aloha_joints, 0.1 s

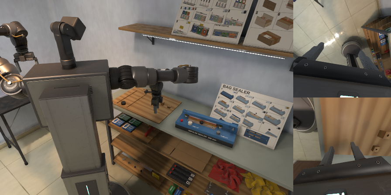R joints 31 85 -52 131 -76 -21 71, 289 -486 68, 5 -4 -100, 87 -48 7, 53. L joints 136 37 -135 93 -75 34 136, 533 380 358, 0 0 -100, 0 -100 0, 110. Torso joints 806. Base. Camera -823 -201 864, 84 -16 -52, -19 -98 -1
[2.375, 0.650, -2.352, 1.629, -1.311, 0.596, 2.380, 1.00, 0.542, 1.483, -0.915, 2.280, -1.322, -0.364, 1.235, 0.48, 0.806, 0.000, 0.000, 0.000]

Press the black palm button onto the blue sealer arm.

[2.375, 0.651, -2.353, 1.629, -1.312, 0.597, 2.378, 1.00, 0.768, 1.339, -1.068, 2.261, -1.455, -0.369, 1.224, 0.48, 0.806, 0.000, 0.000, 0.000]
